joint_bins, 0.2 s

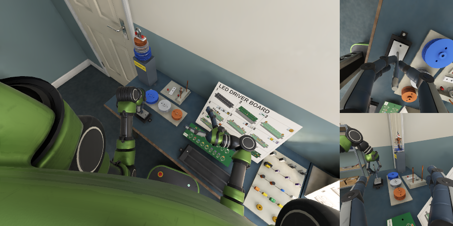R joints 4 -16 110 91 -102 4, 418 -12 221, 53 85 0, 85 -53 0, 126, tips 0 -75 146, 12 74 147, -12 74 147. L joints 18 -10 125 10 -78 161, 427 320 115, -3 4 -100, 100 -2 -3, 5, tips 0 9 145, 12 -7 146, -12 -19 147. Torso joints 662. Camera 92 22 848, 43 15 -89, 33 -94 0

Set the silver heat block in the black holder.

128 128 128 128 128 128 255 128 128 128 128 128 128 128 128 128 127 128 127 126 128 128 0 128 128 128 128 128 128 128 128 128 128
